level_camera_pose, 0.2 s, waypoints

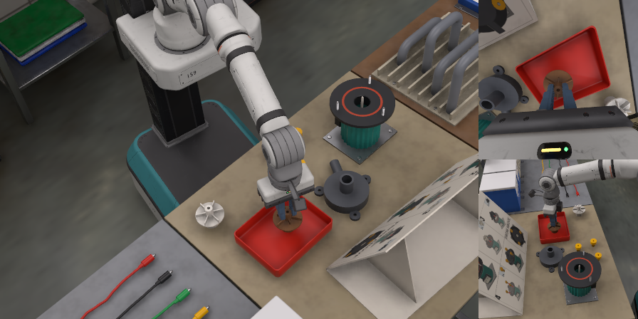R -13 1298 874, -1 100 0, -93 0 -37, 16. Camera 1368, -7 78 62, 100 9 0
R497825468499600500407500463016

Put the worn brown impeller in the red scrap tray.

R497827469500600500407500463007
